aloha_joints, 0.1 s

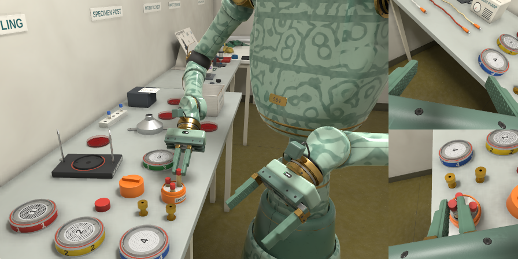R joints 14 42 -58 106 14 -27 -145, 400 -100 80, 60 56 -56, 69 -73 1, 14. L joints 2 43 -39 116 -2 -51 -108, 441 214 136, 84 -15 -52, -16 -99 1, 110. Torso joints 451. Base. Camera 796 557 523, -52 -76 -39, -82 57 -1
[0.038, 0.743, -0.687, 2.032, -0.032, -0.896, -1.879, 1.00, 0.246, 0.726, -1.012, 1.844, 0.250, -0.470, -2.532, 0.13, 0.451, 0.000, 0.000, 0.000]

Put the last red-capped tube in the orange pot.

[0.038, 0.743, -0.686, 2.032, -0.032, -0.895, -1.879, 1.00, 0.235, 0.703, -1.016, 1.785, 0.214, -0.420, -2.542, 0.11, 0.451, 0.000, 0.000, 0.000]
